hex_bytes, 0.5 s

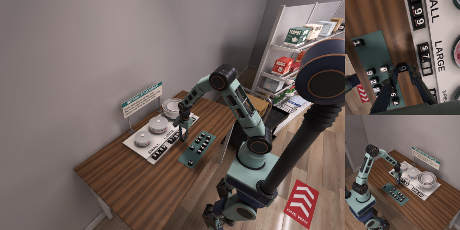R 85 860 826, 1 100 -1, -81 1 59, 29. Base. Camera 944, 0 62 78, 100 -1 0

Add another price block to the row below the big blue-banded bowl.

681BEE87480380681BD2B800800800
